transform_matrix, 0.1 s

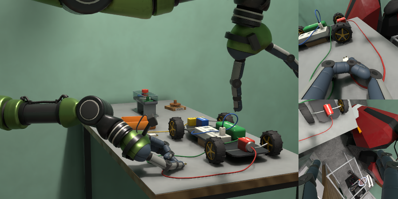R 810 -53 218, 45 8 -89, 89 -4 45, 126, tips 0 -75 146, 12 74 147, -12 74 147. L 637 81 17, 87 20 -45, 6 -95 -31, 0, tips 0 8 148, 12 21 98, -12 -14 146. Camera 494 -894 359, 7 98 -19, 100 -8 0
right matrix: -0.003 0.892 0.452 0.810 0.996 -0.039 0.084 -0.053 0.092 0.450 -0.888 0.218; gripper: 0.126; thumb: 0.000 -0.075 0.146; index: 0.012 0.074 0.147; middle: -0.012 0.074 0.147
left matrix: 0.489 0.055 0.871 0.637 -0.243 -0.950 0.197 0.081 0.838 -0.307 -0.451 0.017; gripper: 0.000; thumb: 0.000 0.008 0.148; index: 0.012 0.021 0.098; middle: -0.012 -0.014 0.146

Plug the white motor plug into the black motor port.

right matrix: -0.003 0.892 0.451 0.810 0.996 -0.039 0.083 -0.052 0.092 0.450 -0.888 0.218
left matrix: 0.491 0.055 0.869 0.637 -0.242 -0.950 0.197 0.082 0.837 -0.307 -0.454 0.016; thumb: 0.000 0.002 0.140; middle: -0.012 0.007 0.137
